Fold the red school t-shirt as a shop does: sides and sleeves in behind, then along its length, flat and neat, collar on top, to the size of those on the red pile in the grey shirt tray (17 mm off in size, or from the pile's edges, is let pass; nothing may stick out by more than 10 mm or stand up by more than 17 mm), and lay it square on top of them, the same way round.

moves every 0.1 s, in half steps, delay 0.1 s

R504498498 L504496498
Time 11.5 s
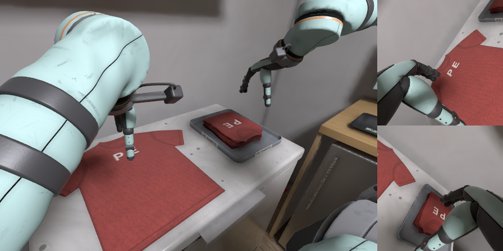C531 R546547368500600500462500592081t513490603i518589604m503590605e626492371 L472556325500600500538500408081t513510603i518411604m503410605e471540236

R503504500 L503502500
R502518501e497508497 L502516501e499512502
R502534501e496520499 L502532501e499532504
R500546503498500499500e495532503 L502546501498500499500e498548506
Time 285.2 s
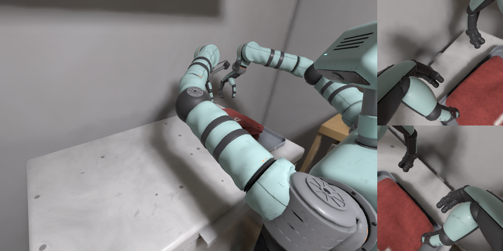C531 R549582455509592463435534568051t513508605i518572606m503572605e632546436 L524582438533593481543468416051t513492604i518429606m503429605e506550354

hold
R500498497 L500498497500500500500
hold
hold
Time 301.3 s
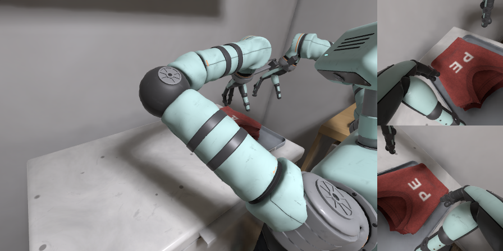C531 R580567423501596473432521570081t513490603i518589604m503589605e668537428 L545567397526596492546480413081t513510603i518411604m503410606e491532329

hold
L500498497
R500498497 L500498497
hold
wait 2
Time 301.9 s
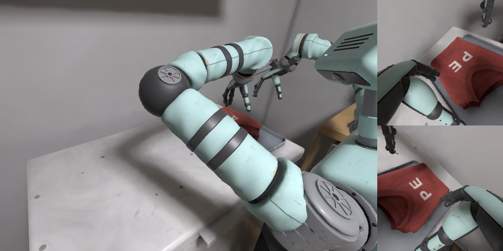C531 R580567423501596473432521570081t513490603i518589604m503589605e669537428 L545567397526596492546480413081t513510603i518411604m503410606e491531328

L500496500
hold
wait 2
R501498498503502500500t500509501i500495501m500495500 L498500496502500501500t500490501i500505501m500506500
R502502501t500515501i500489501m500489500 L497504497503498503500t500485501i500511501m500511500
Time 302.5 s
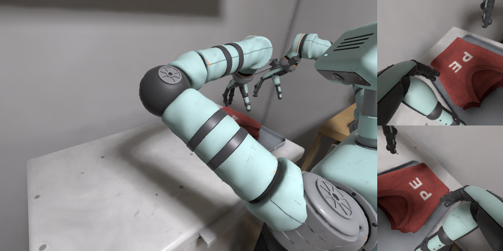C531 R581567423501596473433521571081t513491604i518588605m503589605e669536428 L545568397525596492546481413081t513508604i518412605m503411606e491531328

R500508503504504501500t500515501i500488501m500488500 L493508499503496503500t500485501i500512501m500511500
R502510504506506502500t500512500i500488500m500488500 L488510498503496503500t500488500i500512500m500511500
R503512505506506502500t500512500i500489500m500488500 L487512500503496505500t500488500i500511500m500512500
R503512505506506502500t500506500i500489500m500488500 L487512500503496505500t500494500i500511500m500512500
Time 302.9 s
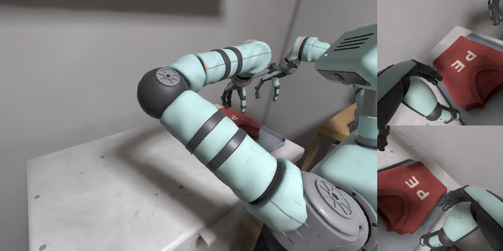C531 R581570424499597476435518574056t513507605i518574605m503575605e669537428 L543570397524597494548483414056t513493605i518426605m503424606e490532328

R503512505506508502500t500506500i500495500m500495500 L488512498505496504500t500494500i500510500m500511500
R500514506507508504500i500495500m500495500 L486514498506496505500t500496500i500505500m500505500
R500514506507506504500t500503500i500498500m500499500 L486514498505496507500i500503500m500504500
R503512505506506502500t500501500i500498500m500498500 L487514500503496505500t500499500i500502500
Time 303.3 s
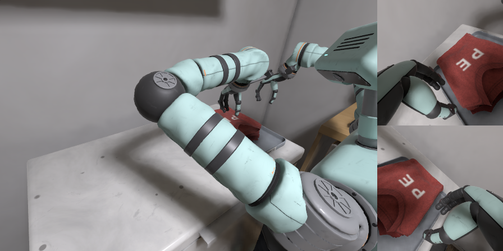C531 R581574426496598481438513578040t513514605i518566606m503566605e671538428 L540574398520598498551488415038t513486605i518436606m503435606e489534327

R503512505506508502500t500503500i500497500m500498500 L487514500503496505500t500494499i500506499m500504499
R502512507506508502500t500499500i500499500m500499500 L488512498505494504500t500499500i500501500m500501500
R502514507506506502500t500499500 L488512498505494504500i500499500
R503514505509506502500t500499500 L487514500505496507500
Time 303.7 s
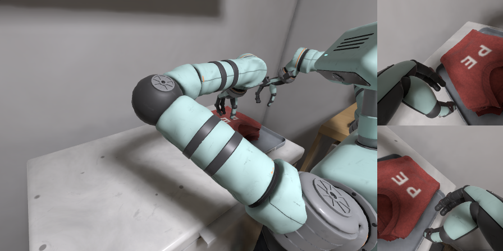C531 R581577428493599485442508581037t513515605i518564606m503565605e672539428 L537577398516599502555493417031t513483604i518439605m503438605e488535327

R502512504509506502500 L487514500505496507500
R500512506506506502500 L487512500505496504500
R500514506506506502500 L487512500505496504500
R502512504506506502500 L488512498503496505500
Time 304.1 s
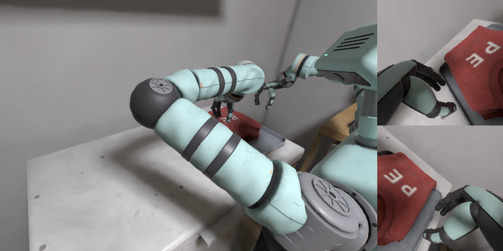C531 R582581431491599491446503584038t513514605i518564606m503565605e672541428 L534581399512599506558498418034t513484605i518437605m503437606e487536326

R503506503504506501500 L491508498502496504500
R502506501 L494508498
R500520500502502501500 L498520499
R501536498e496508505 L498534499502500501500e491532511
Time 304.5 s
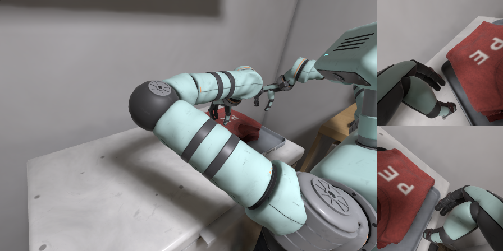C531 R582584432490599494449500586038t513514605i518564606m503565605e672541428 L532584399510599507559500420034t513484605i518437605m503437606e486538326

R501540498 L500542497
R500540497 L501540498
R500536497 L501536498
R500530497 L501532498
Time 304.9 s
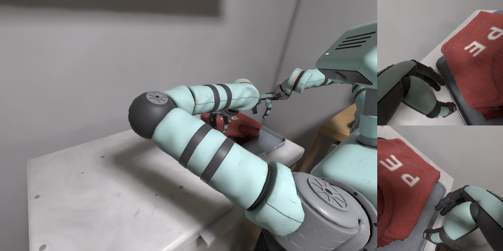C531 R582593432489599494449500586038t513514605i518564606m503565605e672544429 L532593399509599508559501420034t513484605i518437605m503437606e485543328

R498524496 L504526498500498500500
R497518495 L506518500
R495512493 L504512501500498500500
R492506491 L506506502500496500500
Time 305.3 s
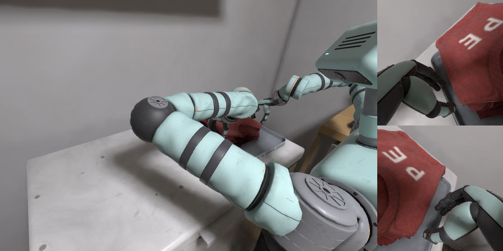C531 R581599431489599494449500586038t513514605i518564606m503565605e671546431 L533599400509599507560500420034t513484605i518437605m503437606e485547330

R492502491 L507502504501496498500
R491500492500502500500 L509498505501496498500
R491498492 L510498503500496500500
R492498491 L509498502500496500500
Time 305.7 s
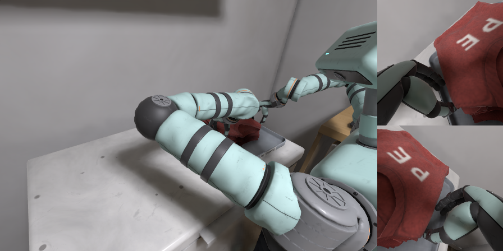C531 R579600430489599494450500587038t513514605i518564606m503565605e667546432 L535600401509599508563500422034t513484605i518437605m503437606e487547333

R492498491 L509498502500494500500
R491498489 L509500502
R492498491 L507498504500496500500
R491498492500502500500 L507498504
